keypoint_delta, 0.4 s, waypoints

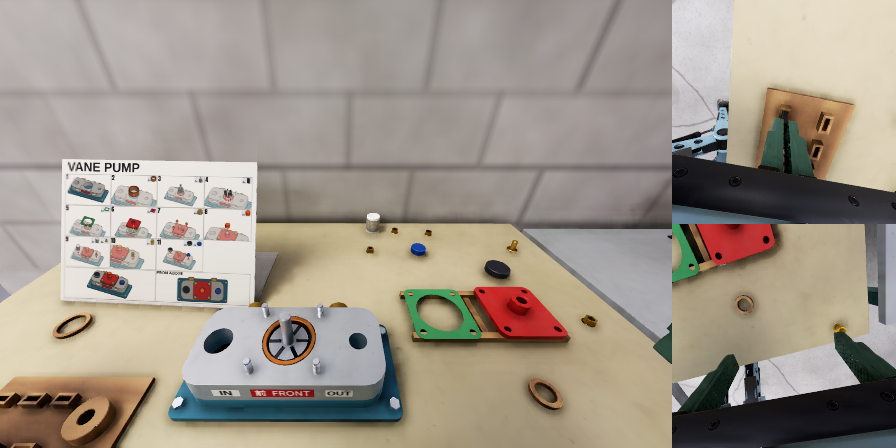R 390 224 135, 1 100 0, 100 -1 -5, 110. L -475 351 110, 0 100 0, 4 0 100, 4. Base. Camera 408, 0 51 86, 100 0 0

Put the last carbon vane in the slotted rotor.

R500500500 L513460503500499495499499504 B500500500
